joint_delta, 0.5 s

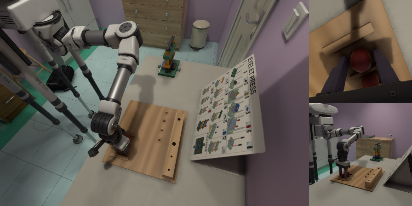R joints -8 99 103 101 84 76 15, 629 -330 25, 0 1 -100, -96 27 0, 44. Torso joints 608. Base. Camera 851 -489 639, -19 56 -81, 97 26 -5

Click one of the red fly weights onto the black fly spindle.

R499498501501501497498476
